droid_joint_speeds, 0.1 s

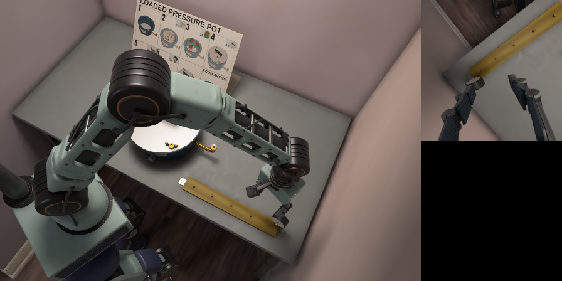R joints 23 33 -15 101 11 48 -45, 443 -278 167, 0 1 -100, -3 100 1, 68. Torso joints 402. Camera 124 -408 1072, 30 37 -88, 78 -62 0

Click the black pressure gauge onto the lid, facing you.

[0.32, 0.43, 0.14, -0.50, 0.00, 0.06, -0.51, 0.50, 0.000]
